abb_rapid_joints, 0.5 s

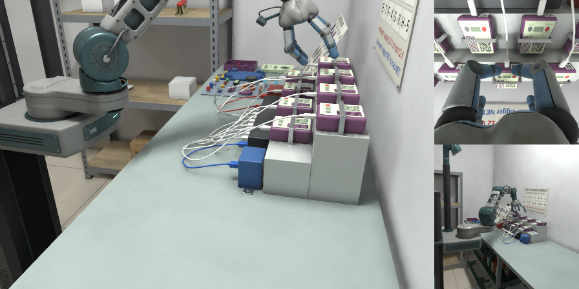R joints 3 -46 39 55 35 65 -39, 695 280 1041, 38 1 -93, 63 73 26, 91, tips 0 -26 157, 26 0 157, 0 83 157, -87 0 158. Torso joints 572. Base. Camera 743 -795 1276, -26 86 -44, 96 28 -1
MoveAbsJ [3.3,-46.2,38.6,55.4,35.3,64.7,-39.2], vmax, fine, tool0;
g_MoveTo 90.5;
Set_thumb [0.0,-26.2,157.1];
Set_index [26.3,0.0,156.9];
Set_middle [0.0,83.4,157.1];
Set_ring [-86.8,0.0,157.6];
Set_torso [572.1];
Set_base [0.0,0.0,0.0];

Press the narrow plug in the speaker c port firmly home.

MoveAbsJ [5.8,-51.3,36.9,59.0,34.8,62.9,-35.8], vmax, fine, tool0;
g_MoveTo 71.4;
Set_thumb [0.0,-21.3,157.4];
Set_index [22.3,0.0,157.9];
Set_middle [0.0,68.2,157.6];
Set_ring [-72.1,0.0,157.8];
